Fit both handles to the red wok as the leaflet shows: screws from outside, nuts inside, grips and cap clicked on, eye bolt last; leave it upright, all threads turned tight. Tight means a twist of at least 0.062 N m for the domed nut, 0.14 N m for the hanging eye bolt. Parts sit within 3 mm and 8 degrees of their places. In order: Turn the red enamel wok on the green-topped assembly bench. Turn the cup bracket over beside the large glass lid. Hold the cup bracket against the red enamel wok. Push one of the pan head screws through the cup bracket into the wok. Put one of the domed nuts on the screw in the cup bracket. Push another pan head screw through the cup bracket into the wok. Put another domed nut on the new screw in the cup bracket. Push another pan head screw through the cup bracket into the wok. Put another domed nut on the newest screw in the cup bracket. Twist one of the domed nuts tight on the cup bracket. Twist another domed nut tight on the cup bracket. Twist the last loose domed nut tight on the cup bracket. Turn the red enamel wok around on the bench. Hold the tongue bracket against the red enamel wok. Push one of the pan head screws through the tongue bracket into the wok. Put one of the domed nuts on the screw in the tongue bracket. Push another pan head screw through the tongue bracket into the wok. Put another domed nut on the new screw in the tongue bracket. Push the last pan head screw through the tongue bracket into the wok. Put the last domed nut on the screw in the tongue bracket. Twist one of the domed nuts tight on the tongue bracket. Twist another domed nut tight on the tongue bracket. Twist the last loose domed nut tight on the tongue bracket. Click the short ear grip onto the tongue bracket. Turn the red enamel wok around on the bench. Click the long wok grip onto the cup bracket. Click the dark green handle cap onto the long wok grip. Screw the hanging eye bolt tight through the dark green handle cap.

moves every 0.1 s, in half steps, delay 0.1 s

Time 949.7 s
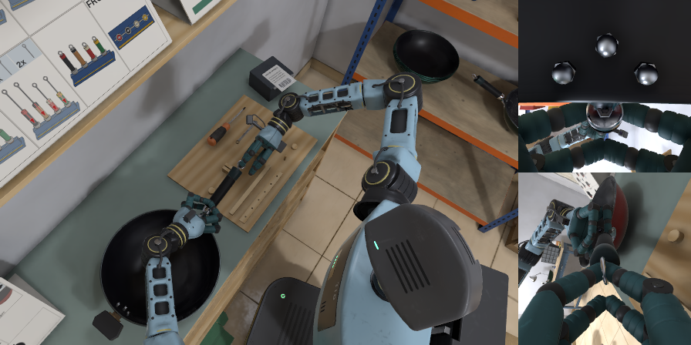C561 R511732381443531424496592540000t519498630i519502631m481506630r481496630e609679408 L487742356556537574420500560019t519518608i519482607m481496607r481504606e480699245

R492476495415546389500
R490478499415546389500
R486480501415546389500
R486482505415546389500
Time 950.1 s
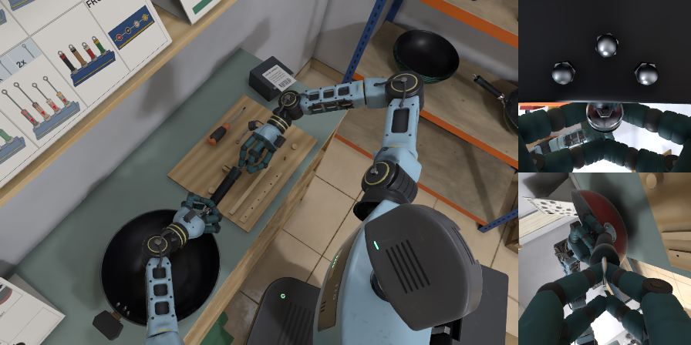C561 R510729380443531424557581490000t519498630i519502631m481506630r481496630e610678408 L487742356556537574420500560019t519518608i519482607m481496607r481504606e480699245

R483486507415546389500
R483490509415546391500
R483496511415546391500
R483500513415546391500
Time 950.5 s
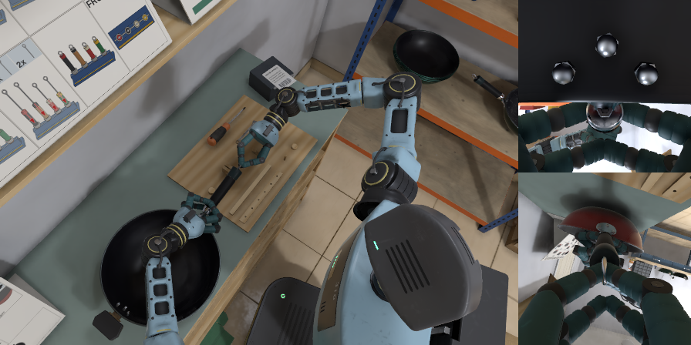C561 R507727381443531424582520446000t519498630i519502631m481506630r481496630e608680408 L487742356556537574420500560019t519518608i519482607m481496607r481504606e480699245

R485504513415546389500
R487508513415546389500
R491512511415546389500
R495516510415546389500
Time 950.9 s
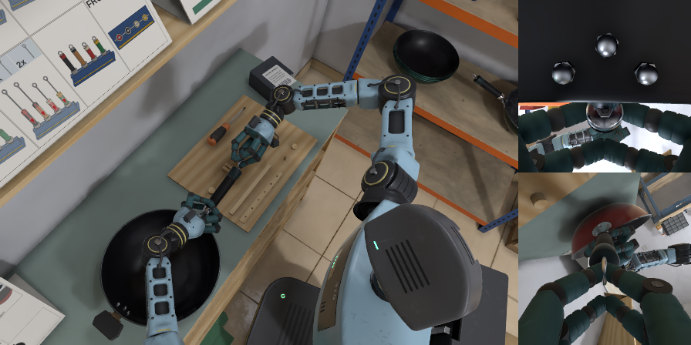C561 R505727384443531424561454435000t519498630i519502631m481506630r481496630e606683409 L487742356556537574420500560019t519518608i519482607m481496607r481504606e480699245

R497518508415546389500
R502520506415544389500
R506520504415544389500
R510520501415544389500
